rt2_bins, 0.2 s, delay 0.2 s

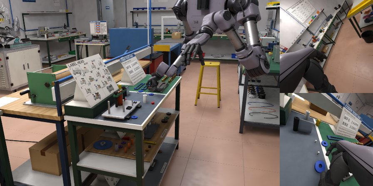R 93 -469 836, 7 -1 -100, -13 -99 0, 31, tips 16 15 110, 24 79 111, 5 44 74, -11 40 66, -27 38 60. L 438 230 1195, 13 16 -98, -99 11 -12, 96, tips 15 12 123, 26 -105 124, 5 -106 125, -16 -106 122, -40 -102 103. Base. Camera 1345 1000 1424, -58 -76 -30, -79 62 -2

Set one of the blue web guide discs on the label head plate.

0 128 128 128 128 128 128 172 128 128 128 128 128 128 128 128 128 128 128 128 128 128 128 128 128 128 128 128 128 0 128 128 128 128 128 128 128 128 128 128 128 128 128 128 128 128 128 128
